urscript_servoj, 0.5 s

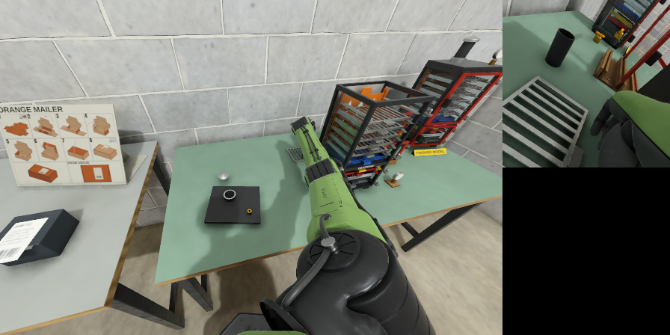R joints 43 54 41 -90 79, 402 -733 746, 0 0 -100, -50 -87 0, 29, tips 16 17 107, 16 77 108, 7 44 74, -10 40 66. Torso joints 513. Base. Head -42 42. Camera 112 -57 1276, 55 -50 -67, -67 -74 0
servoj([0.7491, 0.9426, 0.7135, -1.5767, 1.3866])
rq_move(179)
set_thumb([0.016, 0.017, 0.107])
set_index([0.016, 0.077, 0.108])
set_middle([0.007, 0.044, 0.074])
set_ring([-0.010, 0.040, 0.066])
set_torso([0.513])
set_base([0.000, 0.000, 0.0000])
set_head([-0.7325, 0.7281])

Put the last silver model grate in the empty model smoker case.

servoj([0.7167, 0.9198, 0.6734, -1.4987, 1.4342])
rq_move(180)
set_base([0.000, 0.000, -0.0001])
